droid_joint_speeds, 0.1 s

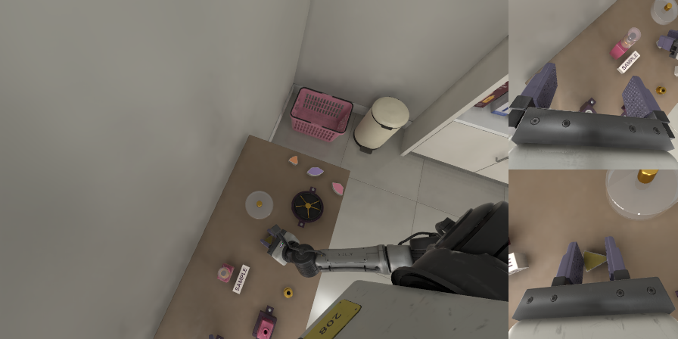R joints -19 25 -48 93 -54 -32 -102, 238 -130 33, 72 19 -67, 26 -96 0, 33. L joints -60 -6 9 133 47 -39 120, 147 207 217, 68 -30 -67, -40 -91 0, 94. Torso joints 660. Base. Head -39 69. Camera 203 -35 933, 28 -23 -93, -63 -78 0

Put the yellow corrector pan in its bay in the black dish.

[0.05, 0.17, -0.12, 0.19, 0.21, 0.01, -0.20, 0.70, 0.00, 0.00, 0.00, 0.00, 0.00, 0.00, 0.00, 0.00, 0.000, 0.000, 0.000, 0.00, 0.00, 0.00]
